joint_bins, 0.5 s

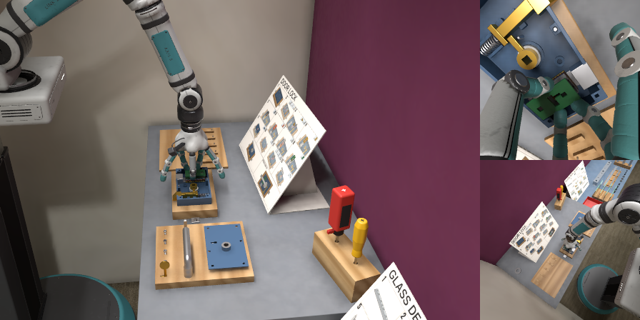R joints 3 48 110 0 21 -92, 534 -26 884, 0 0 -100, 3 100 0, 31, tips 0 -25 147, 89 -29 145, 13 18 146, -13 19 145, -89 -29 145. Torso joints 826. Base. Camera 452 -1350 1713, 15 85 -51, 99 -16 2

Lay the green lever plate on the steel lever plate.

126 131 127 118 128 141 25 128 128 128 128 128 128 129 127 128 127 128 128 128 128 128 128 128 128 128
